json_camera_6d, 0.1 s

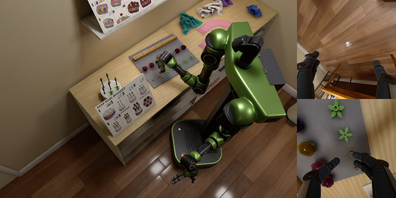R 98 -245 1787, 0 50 87, 35 81 -46, 32, tips 0 -25 145, 12 24 147, -12 24 147. L 238 560 1473, -31 74 60, 94 14 31, 126, tips 0 75 145, 12 -74 147, -12 -74 147. Base. Camera 2367, 1 -47 -88
{"right": {"position": [0.098, -0.245, 1.787], "rotation": [0.937, -0.303, 0.173, 0.349, 0.814, -0.465], "gripper": 0.032, "thumb": [0.000, -0.025, 0.145], "index": [0.012, 0.024, 0.147], "middle": [-0.012, 0.024, 0.147]}, "left": {"position": [0.238, 0.560, 1.473], "rotation": [-0.139, -0.662, 0.736, 0.941, 0.144, 0.308], "gripper": 0.126, "thumb": [0.000, 0.075, 0.145], "index": [0.012, -0.074, 0.147], "middle": [-0.012, -0.074, 0.147]}, "base": [0.000, 0.000, 0.000]}

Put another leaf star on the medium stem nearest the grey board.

{"right": {"position": [0.131, -0.250, 1.805], "rotation": [0.959, -0.247, 0.136, 0.282, 0.835, -0.471], "gripper": 0.032, "thumb": [0.000, -0.025, 0.146], "index": [0.012, 0.024, 0.147], "middle": [-0.012, 0.024, 0.147]}, "left": {"position": [0.238, 0.560, 1.473], "rotation": [-0.140, -0.663, 0.736, 0.940, 0.144, 0.309], "gripper": 0.126, "thumb": [0.000, 0.075, 0.145], "index": [0.012, -0.074, 0.147], "middle": [-0.012, -0.074, 0.147]}, "base": [0.000, 0.000, 0.000]}
